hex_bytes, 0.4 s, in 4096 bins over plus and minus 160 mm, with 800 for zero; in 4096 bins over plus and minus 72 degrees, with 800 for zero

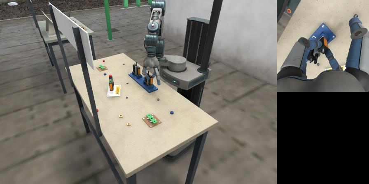R 72 629 1066, 0 100 0, -87 0 -50, 16, tips 0 -16 157, 97 0 156, 0 19 157, -97 0 156. Base. Camera 732, -1 58 81, 100 2 0

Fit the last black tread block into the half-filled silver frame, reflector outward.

7FD7FF840800800800FBA80075F8468008008008008ED876800800800800800800
